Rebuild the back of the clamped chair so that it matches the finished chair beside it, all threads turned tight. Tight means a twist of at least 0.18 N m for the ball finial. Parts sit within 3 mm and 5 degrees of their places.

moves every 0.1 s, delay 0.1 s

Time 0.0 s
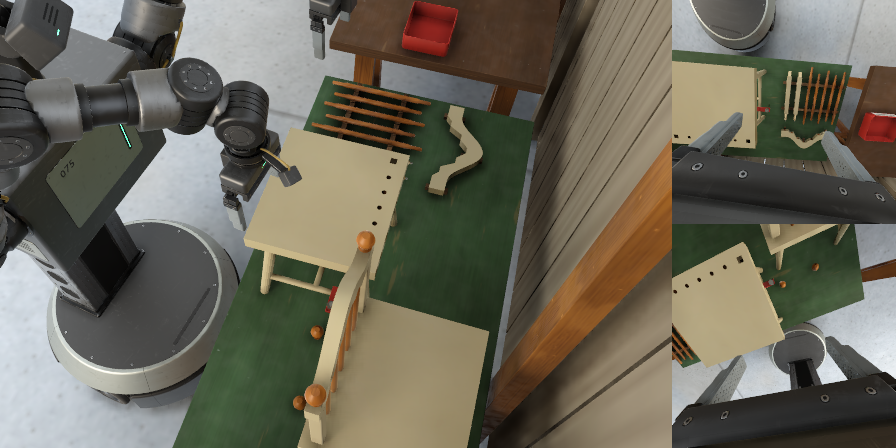C559 R467726398500600500458500409110e399646375 L499726496500600500542500591110e446652532

hold
R500497500 L500497500
R500490500e500491500 L500490500e500491500
R500481500e500482500 L500481500e500482500
R499475500e500476500 L499475500e499476499
R499475500e499477501 L499474500e499476499
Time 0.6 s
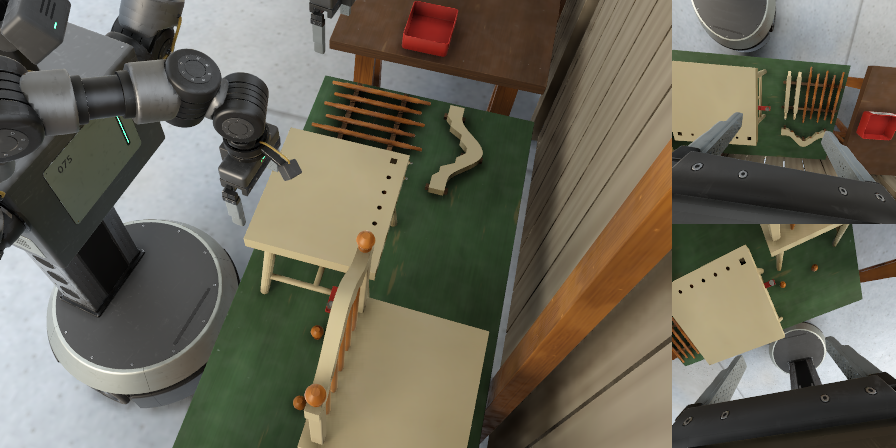C559 R468721398500600500458500409110e399643376 L500721496500600500542500591110e446649532

R500478499e500478500 L500477499e500478500
R500485499e502481499 L500485499e502482502
L500494500
hold
hold
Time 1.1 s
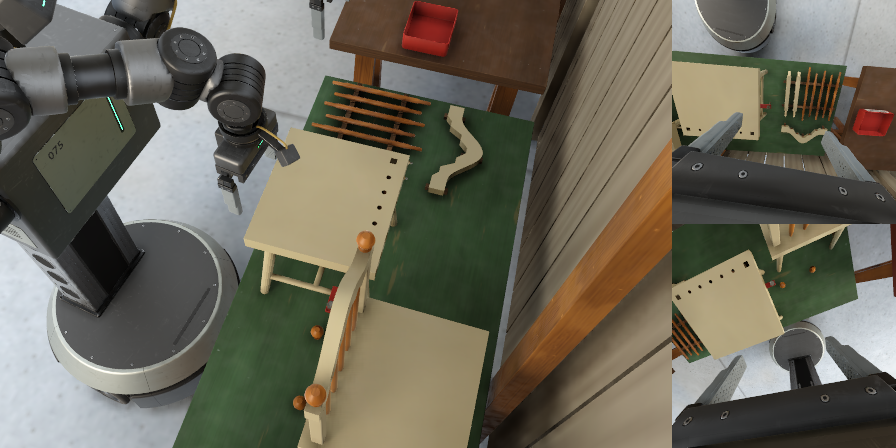C559 R467714398500600500458500409110e399633375 L499713496500600500542500591110e446639532

hold
R500499500
L499499499
L490500496
L478500491
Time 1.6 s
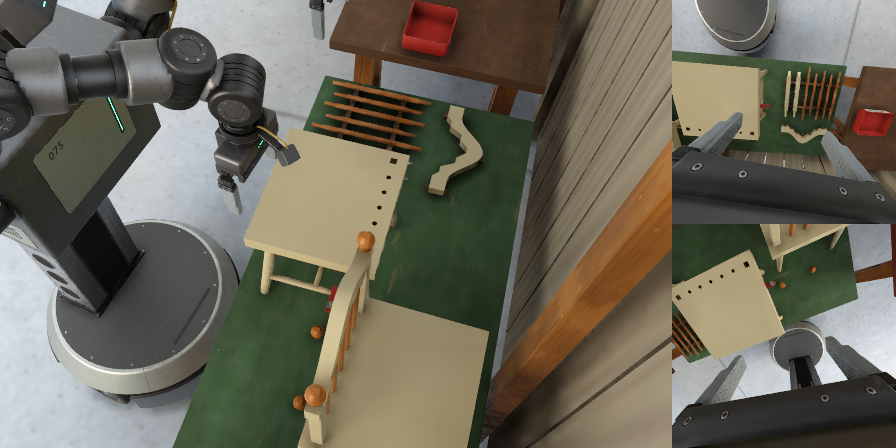C559 R467714398500600500458500409110e399633375 L499713496500600500542500591110e446639532

L467500487
L461499485
L465499486
L474499489
L486500493
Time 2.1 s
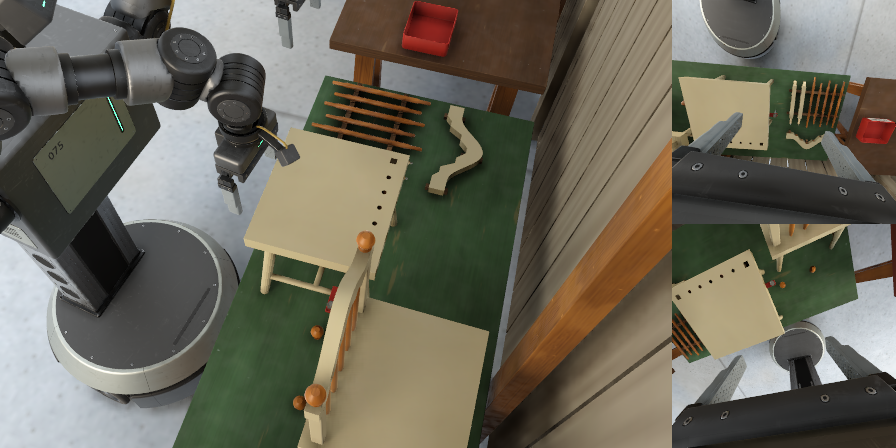C559 R467714398500600500458500409110e399633375 L483713489500600500542500591110e440639537

L494500497
hold
hold
B500500499
B500500495
B500500489
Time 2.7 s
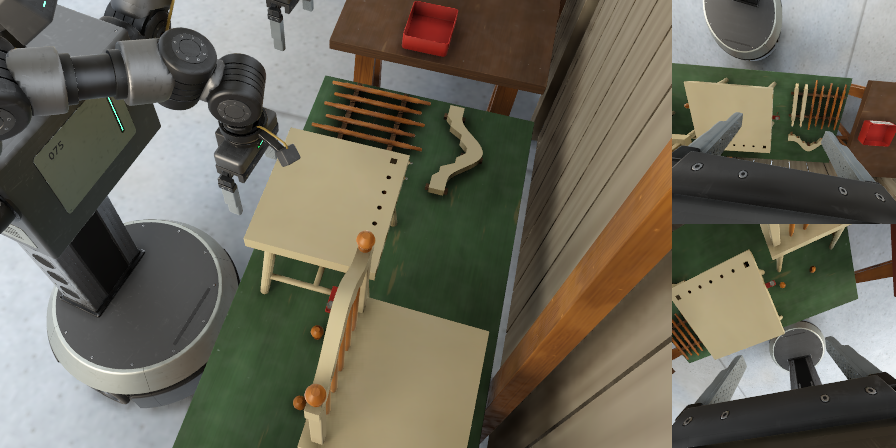C559 R467714398500600500458500409110e399633375 L481713488500600500542500591110e439639538

B500500481
B500500474
L500500499 B500500467
R499500499 B500500462
R499500499 L500500499 B500500455
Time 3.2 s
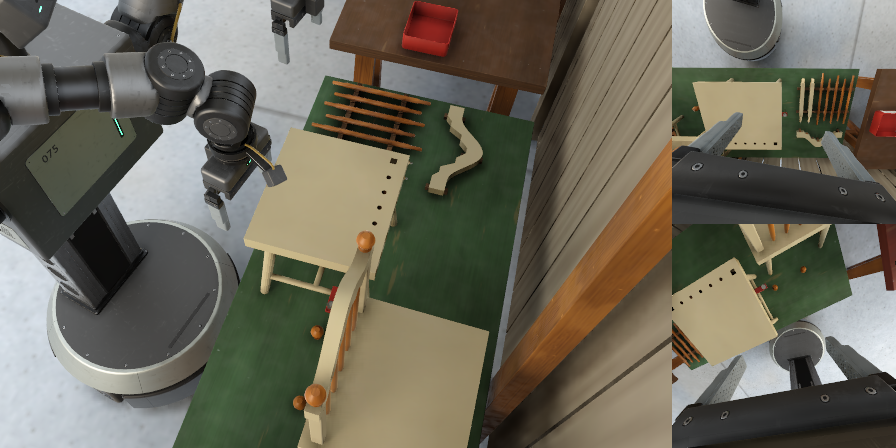C559 R463714389500600500450500413110e394633373 L485713478500600500550500587110e446639532

B500500449
B500500443
B500500439
B500500433
L499500499 B500500429
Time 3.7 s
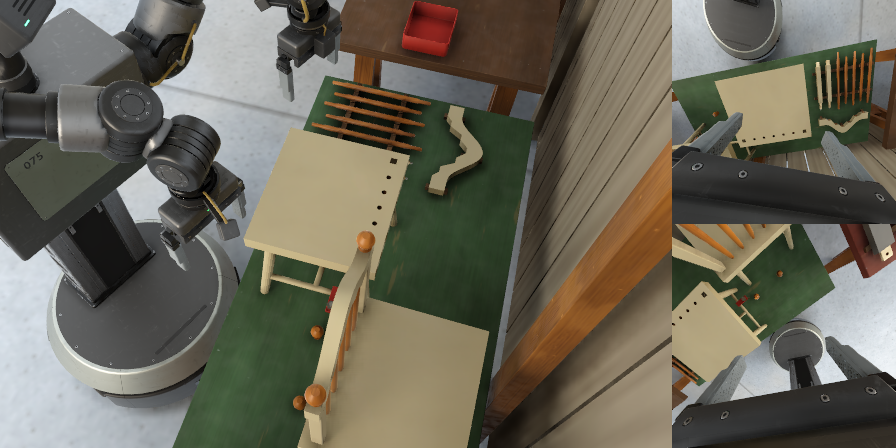C559 R449714367500600500432500427110e377633367 L490713449500600500568500573110e465639509

R499500499 B500500425
B500500421
L500499499 B500500417
B500500415
B500500413
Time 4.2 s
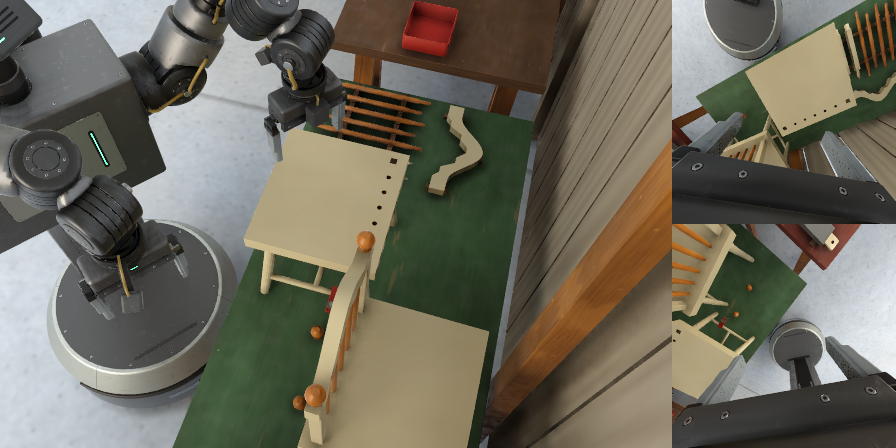C559 R428714347500600500415500447110e360633365 L488713415500600500585500553110e478639484

B500500414
B500500413
B500500411
B500500411
B500500412
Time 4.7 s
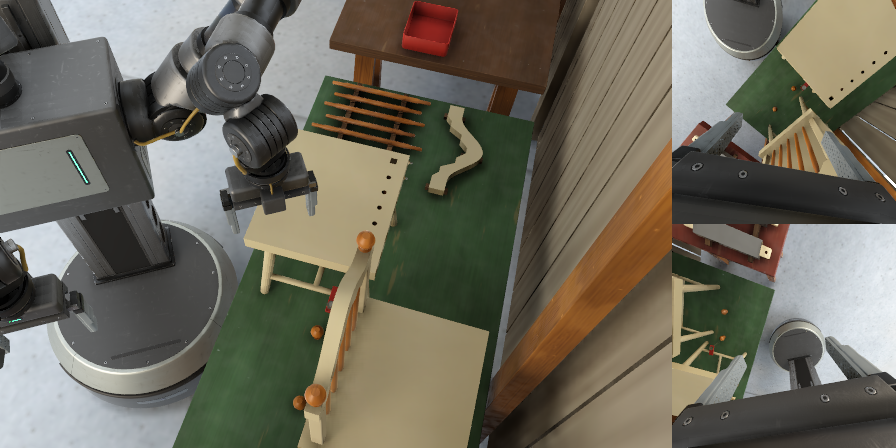C559 R392714330500600500402500479110e332633371 L472713373500600500598500521110e486639436

B500500414
B500500415
B500500417
B500500421
B500500424
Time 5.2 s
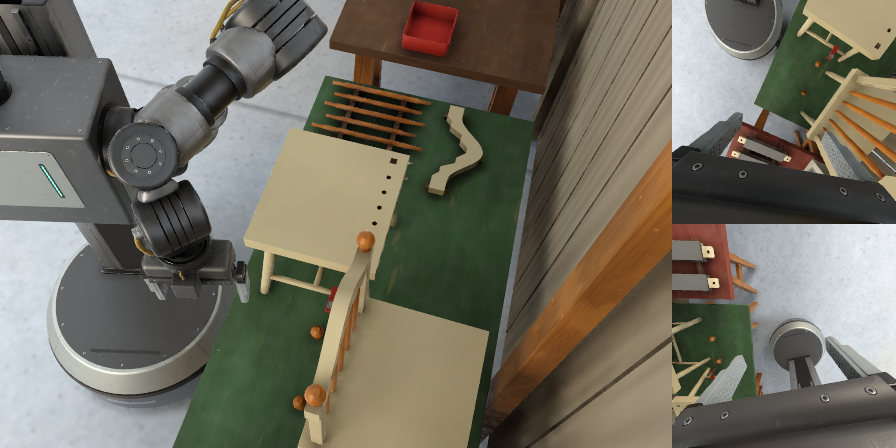C559 R361714325500600500400500506110e316633380 L450713345500600500600500494110e482639406

B500500428
L501500501 B500500432
B500500439
B500500443
R501499500 B500500448
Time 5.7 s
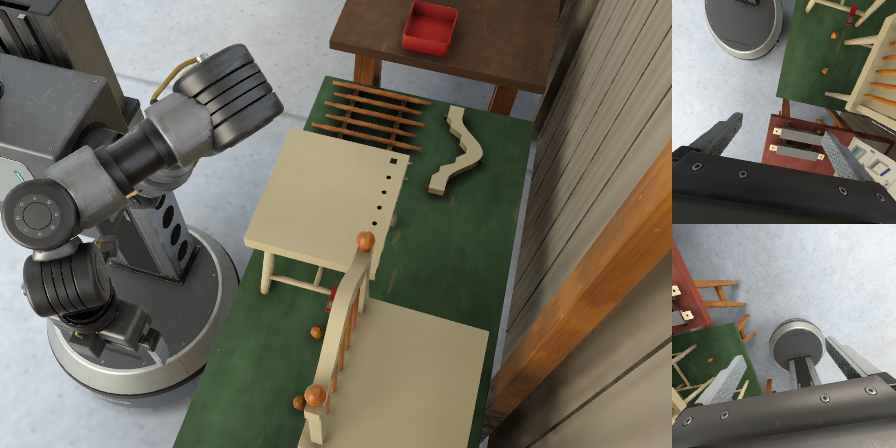C559 R330714330500600500405500533110e301633395 L422713325500600500595500467110e467639372

B500500455
B500500461
L501500501 B500500468
B500500474
B500500480
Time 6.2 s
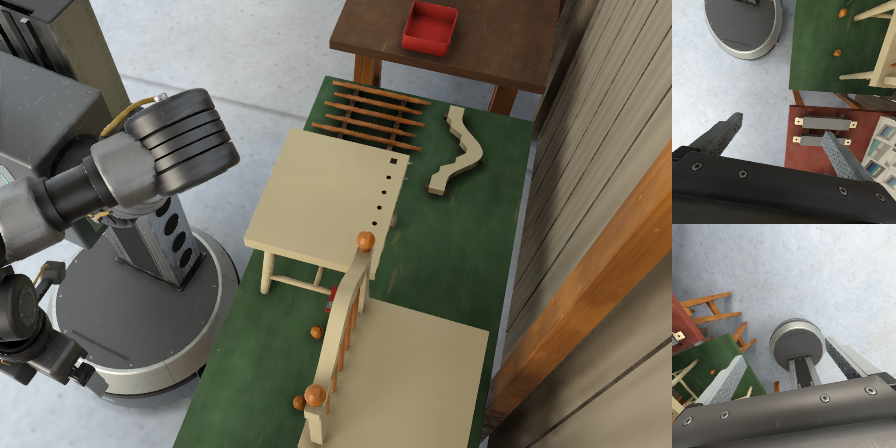C559 R317714334500600500410500544110e296633403 L407713319500600500590500456110e458639360

R501500500 B500500488
B499500494
L501500500 B493500499
B480500500
B464500501
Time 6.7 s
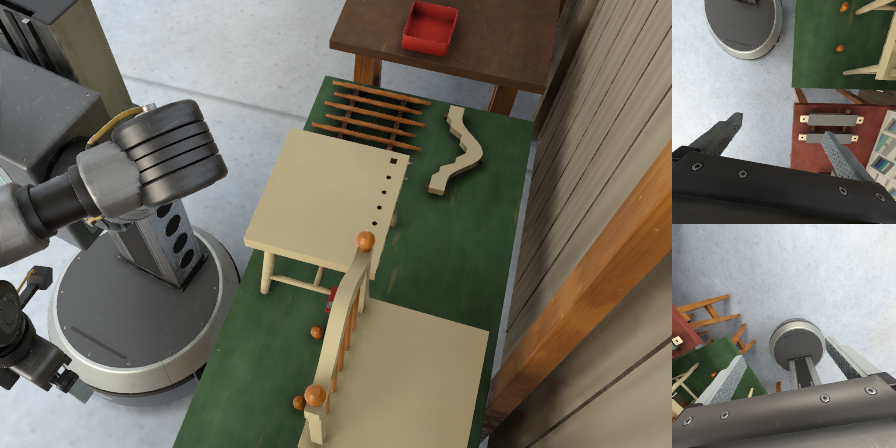C559 R314714337500600500412500547110e295633406 L404714318500600501588500453110e455639357

B451500500
L502497506 B444500500
B442500500
B447500500
B456500500
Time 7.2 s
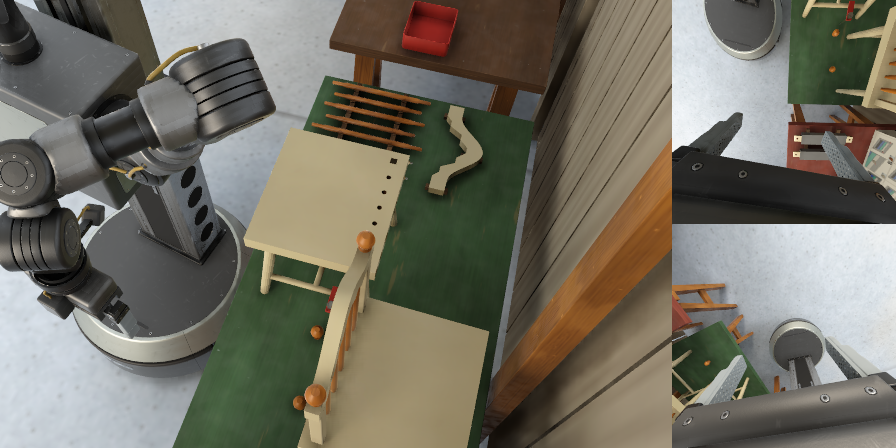C559 R327713361500600500412500547110e307633428 L417713343500600500588500453110e467639379

B469500500
B486500501
B496500504
B500500511
B501500520
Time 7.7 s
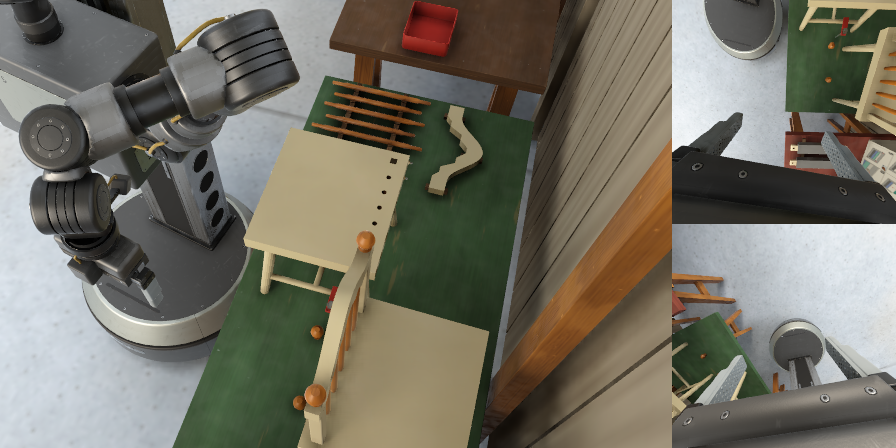C559 R333714370500600500412500547110e313633439 L422713352500600500588500453110e474639391

L502499502 B501500529
B500500537
R501500500 L501500500 B500500545
L501500500 B500500552
R501500499 B500500558
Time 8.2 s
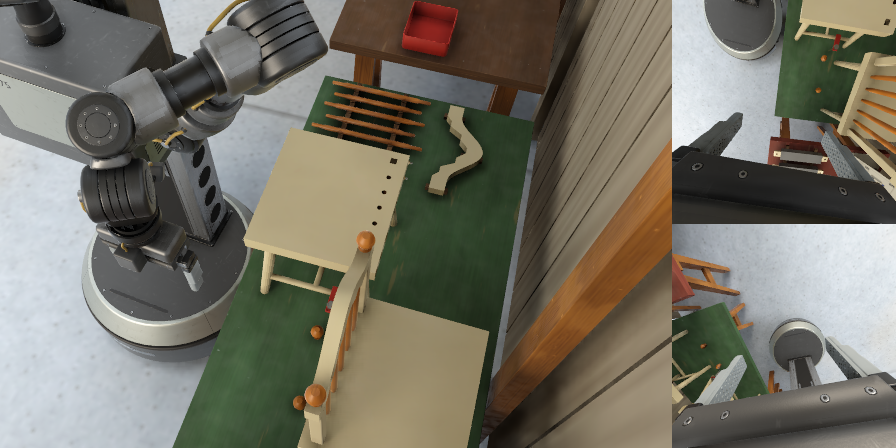C559 R346714365500600500406500535110e318633432 L437713358500600500594500465110e482639402

B500500566
B500500570
B500500576
B500500579
R500500501 B500500583
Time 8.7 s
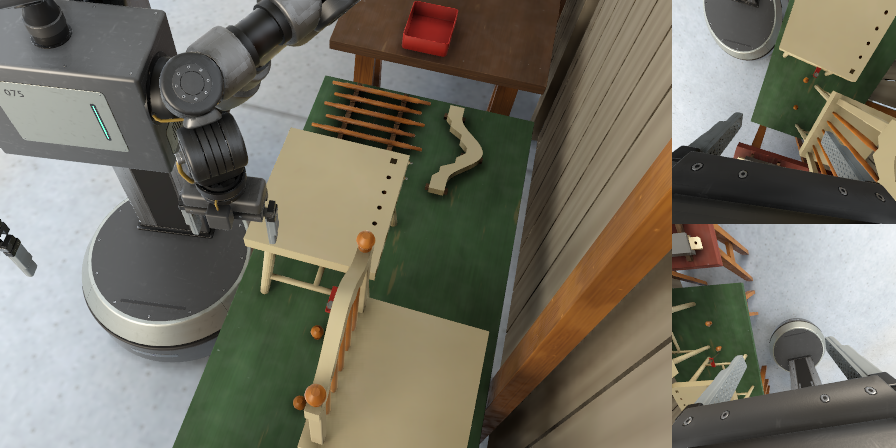C559 R378714359500600500400500508110e333633416 L467713379500600500600500492110e499639436

R501500501 B500500584
B500500585
L500500501 B500500586
B500500587
B500500583
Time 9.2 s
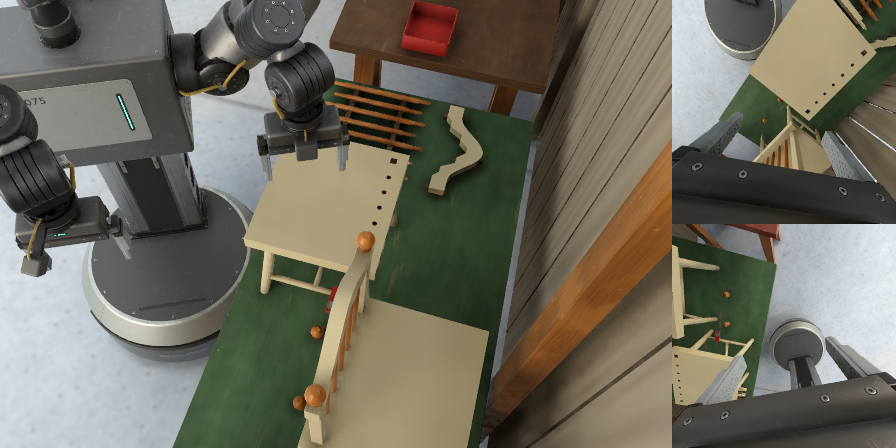C559 R410714364500600500402500480110e349633406 L490713407500600500598500520110e505639467

B500500582
B500500578
B500500574
L499499499 B500500570
B500500565
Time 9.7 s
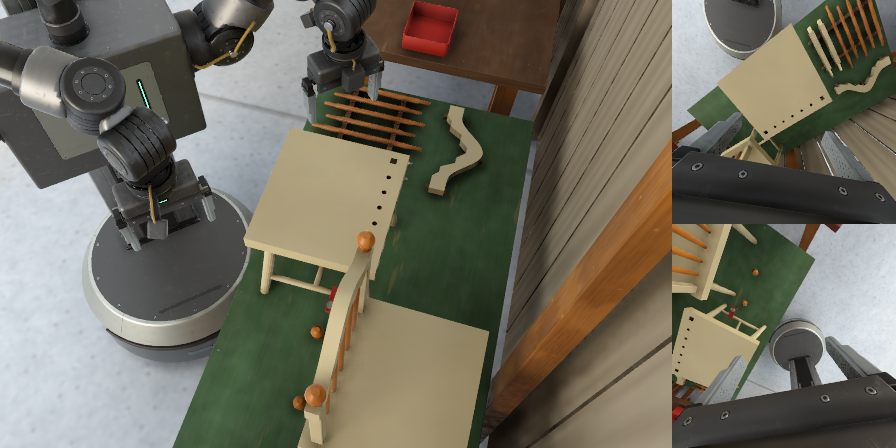C559 R440714377500600500412500453110e370634400 L505713441500600500588500547110e501639503

B500500557
R499500499 B500500551
L499500499 B500500543
B500500535
R499500499 B500500527
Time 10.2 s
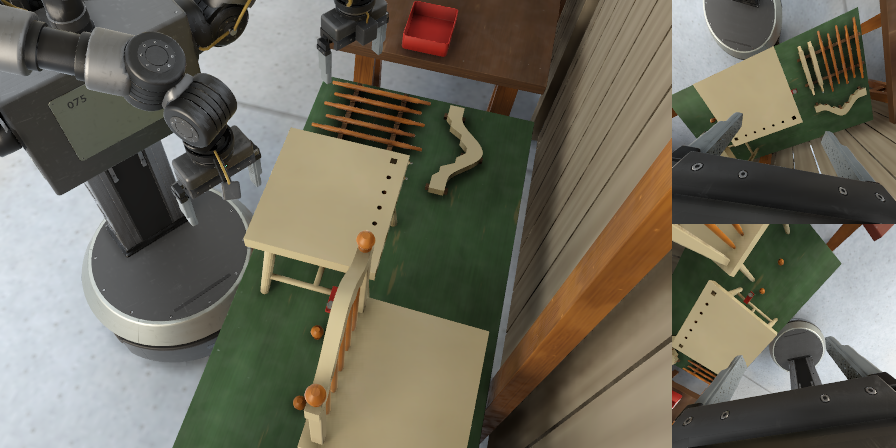C559 R458714391500600500423500436110e387633400 L509713467500600500577500564110e492639530

B500500518
L500500498 B500500509
R499500499
hold
hold
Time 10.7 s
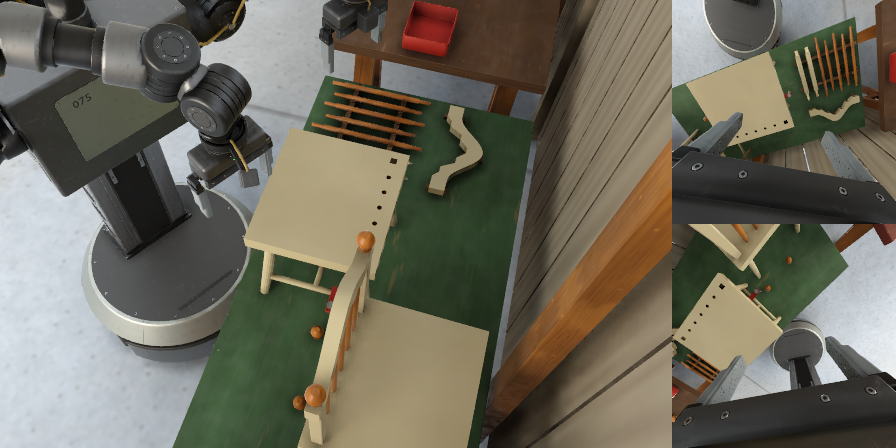C559 R461714394500600500425500434110e389633400 L509713471500600500575500566110e490639533

hold
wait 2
L502500502
L504501505499501499500
L507501509498502499500
L510502513498502499500e497504514
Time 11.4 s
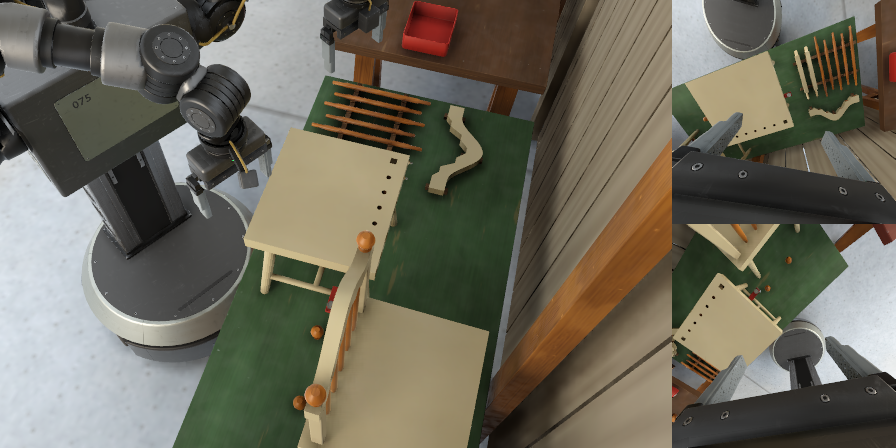C559 R461714393500600500425500434110e389633400 L510713471500600500575500566110e490640534

L513503517498502498500e495504517
L515505520497503497500e495506521
L517507524497504497500e496510525
L518509528497506497500e496513527
L519513531497506497500e495516529
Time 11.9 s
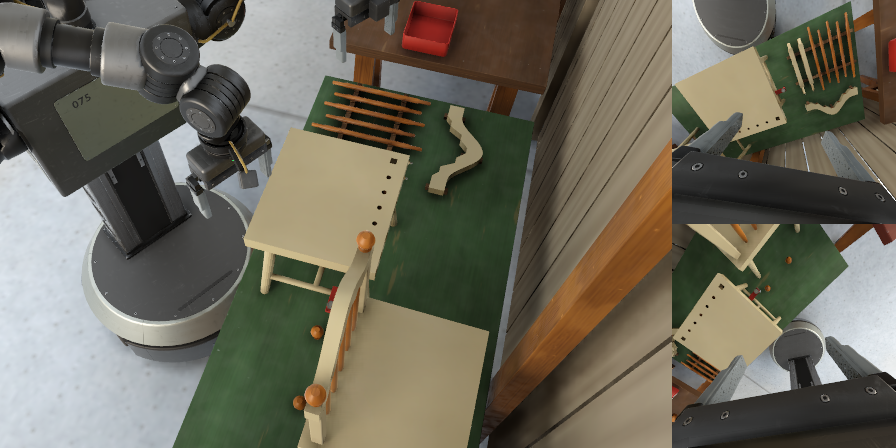C559 R461714393500600500425500434110e389633400 L516716480503600495578501562110e488643543

L518516533496507497500e495518531
L517520534496508497500e496521532
L515524535497510497500e497525533
L513529535497512498500e498528531
L512534534497513498500e499532531
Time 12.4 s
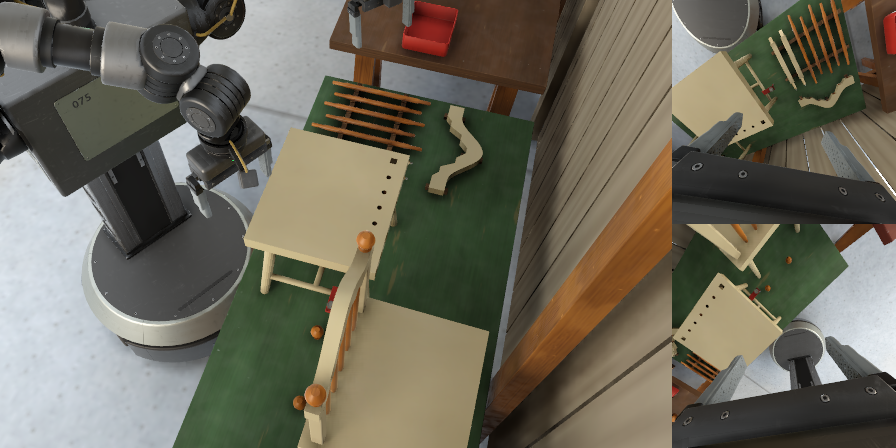C559 R461714394500600500425500434110e389633400 L525724497506599487586501551110e487653559

L509539531498515498500
L505544528498517498500
L502547523498519498500e503540525
L499550518498521498500e506543521
L496552512499522498500e509543516
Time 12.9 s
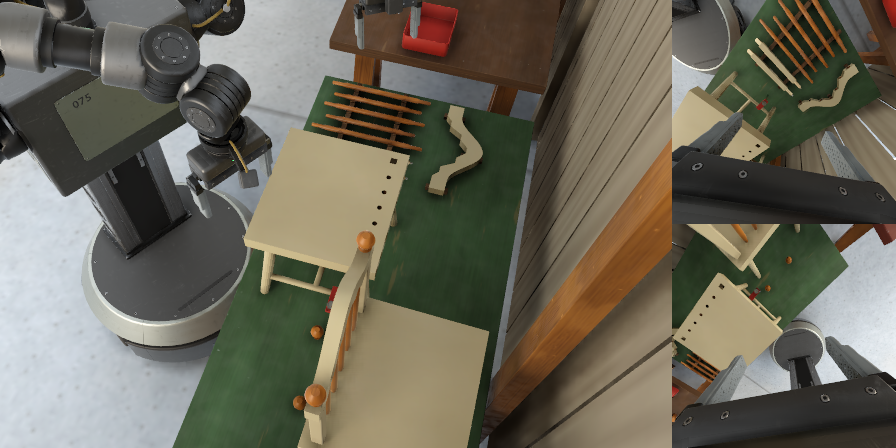C559 R461714394500600500425500434110e389633400 L529745511505598480597501525110e487671574

L493553507499525498500e511543511
L491553501500527498500e514543507
L488552496500529498500e515542504
L487549492500530497500e516540500
L486546490500532497500e517538496
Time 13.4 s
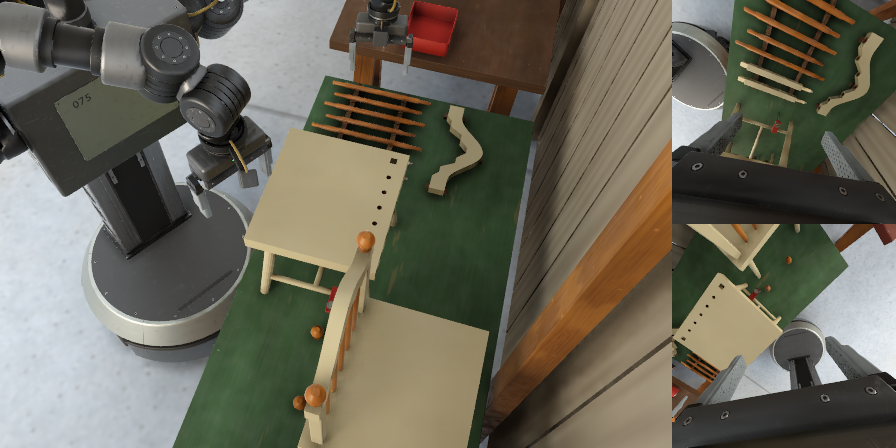C559 R461714394500600500425500434110e389633400 L526771514498597478598498482110e493693579

L486542488500532497500e518534491
L486540486501533496500e519531490
L486535486501533495500e518527488
L487531486501533495500e519522486
L488528488502533495500e520518483
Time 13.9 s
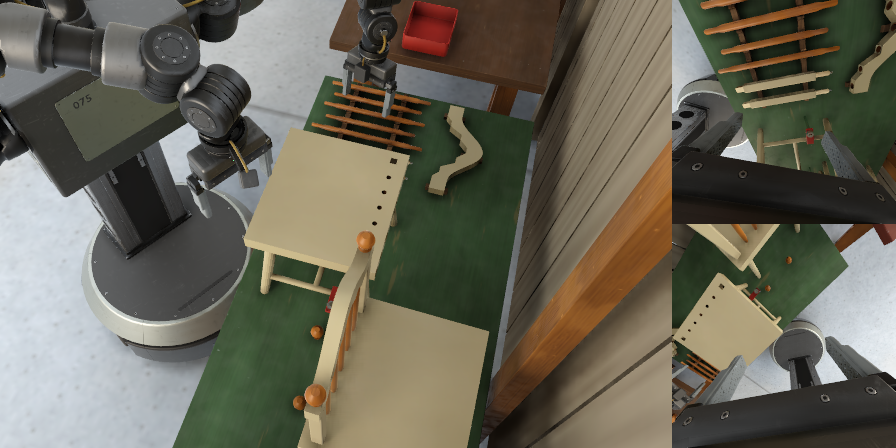C559 R461714394500600500425500434110e389634400 L519792508492598481573493432110e502709576

L491523489502532495500e519514482
Re500501501 L493520491503531495500e517512483
L495517493503529495500
L497513495503527494500
L497511497503525495500
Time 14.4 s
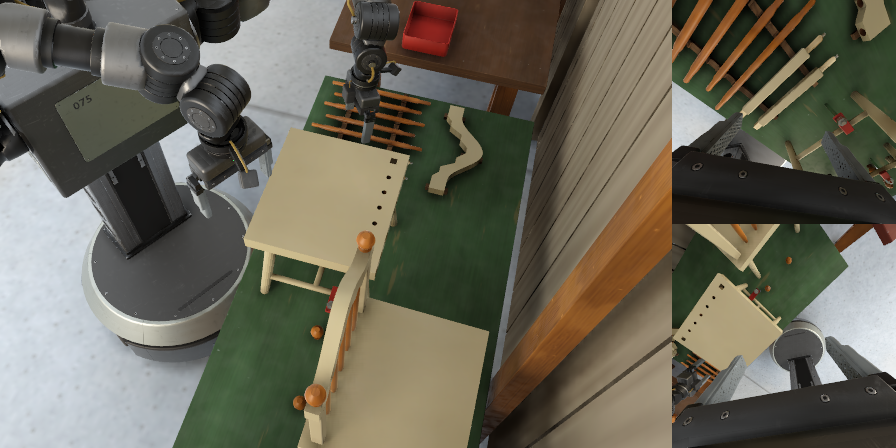C559 R461714393500600500425500434110e389634400 L514805503492599490521492403110e512717565

L499509498503523495500
L500507499503520496500
L501505500503518496500e508499490
L501504501503515497500e506499491
L501503501503512497500e506499493
